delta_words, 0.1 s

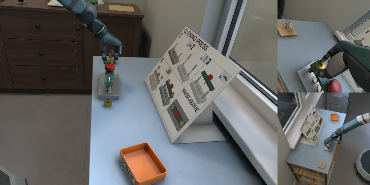R -80 405 924, 0 100 0, 87 0 49, 16, tips 14 23 125, 16 63 126, 7 45 74. Camera 502, 5 51 86, 99 -10 0

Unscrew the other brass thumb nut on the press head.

R right 0 close 15t497513497i503488496m500500500
